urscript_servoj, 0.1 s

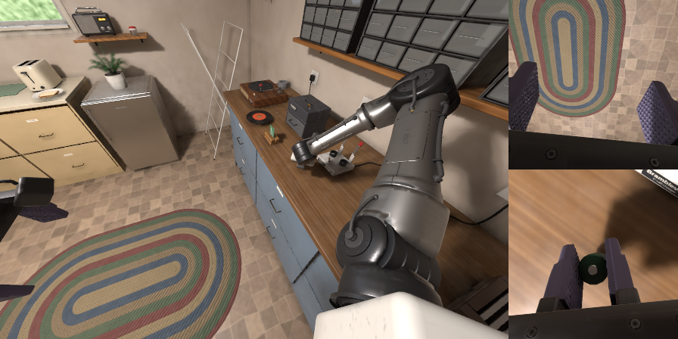R joints 26 115 -72 121 46 -60 -49, 207 -690 56, -2 -63 -78, -100 4 0, 24. L joints 113 13 -90 80 116 -91 104, 520 -25 344, -3 -16 -99, -58 81 -11, 94. Torso joints 589. Base. Camera 192 -74 599, 27 -63 -72, -92 -39 0
servoj([0.4533, 2.0157, -1.2510, 2.1041, 0.7955, -1.0557, -0.8556]) # right
rq_move(190) # right
servoj([1.9710, 0.2298, -1.5636, 1.4003, 2.0245, -1.5940, 1.8228]) # left
rq_move(0) # left
set_torso([0.589])
set_base([0.000, 0.000, 0.0000])

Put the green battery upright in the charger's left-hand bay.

servoj([0.4581, 2.1118, -1.2347, 2.1065, 0.8955, -1.0239, -0.9069]) # right
rq_move(255) # right
set_base([0.000, 0.000, -0.0001])
